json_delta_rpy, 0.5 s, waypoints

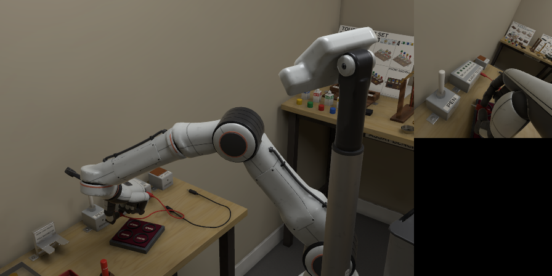R 686 201 68, 26 3 -96, 26 -96 4, 0, tips 24 53 154, 27 79 156, 9 64 89, -14 61 80, -31 59 72. Camera -498 836 1006, 68 -57 -46, -66 -75 -3

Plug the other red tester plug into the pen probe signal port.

{"arm": {"position": {"x": 18.6, "y": 18.8, "z": -44.1}, "rotation": {"roll": 1.5, "pitch": 1.9, "yaw": -12.2}, "thumb": {"thumb_x": 2.6, "thumb_y": 19.8, "thumb_z": -11.1}, "index": {"index_x": 2.6, "index_y": -18.8, "index_z": -11.7}, "middle": {"middle_x": 0.0, "middle_y": 0.0, "middle_z": -0.1}, "ring": {"ring_x": -0.2, "ring_y": 0.4, "ring_z": -0.3}, "little": {"little_x": 0.6, "little_y": 0.0, "little_z": 0.0}}}
